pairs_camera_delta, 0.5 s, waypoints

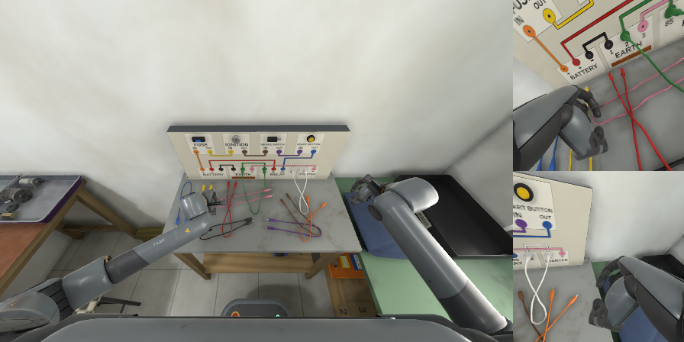R 350 91 627, -36 52 78, 57 -54 62, 10, tips 17 28 108, 26 65 109, 6 44 75, -13 40 67. L -187 159 758, 13 66 74, 26 69 -67, 7, tips 17 -29 107, 25 -63 108, 6 -44 75, -13 -40 67. Base. Head 0 49. Camera 699, 0 -66 -75

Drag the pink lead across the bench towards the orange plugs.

R: position x=+0 y=+0 z=+0 grip=+1 thumb thumb_x=+0 thumb_y=-1 thumb_z=+0 index index_x=+0 index_y=+0 index_z=+0 middle middle_x=+0 middle_y=+0 middle_z=+0 ring ring_x=+0 ring_y=+0 ring_z=+0 | L: position x=-7 y=+10 z=+27 rotation rx=+0.1 ry=+0.0 rz=+0.0 grip=-4 thumb thumb_x=+0 thumb_y=-3 thumb_z=+0 index index_x=+0 index_y=+2 index_z=+0 middle middle_x=+0 middle_y=+0 middle_z=+0 ring ring_x=+0 ring_y=-1 ring_z=+0 | base forward=+0 left=+0 turn_left=+0.0 | head pan=+0.1 tilt=+0.0
